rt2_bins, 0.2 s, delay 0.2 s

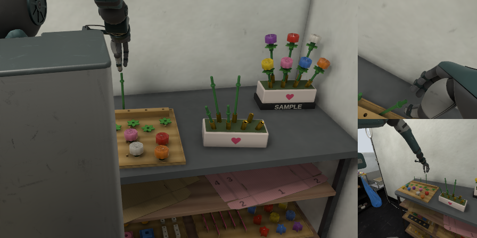R 708 -212 198, 0 0 -100, 94 -33 0, 24, tips 15 27 124, 24 66 126, 6 67 125. Base. Camera -433 -96 669, 83 -23 -51, -26 -97 2

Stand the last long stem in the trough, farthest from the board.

0 128 128 128 129 128 129 190 128 128 128 128 128 128 128 128 128 128 128 128
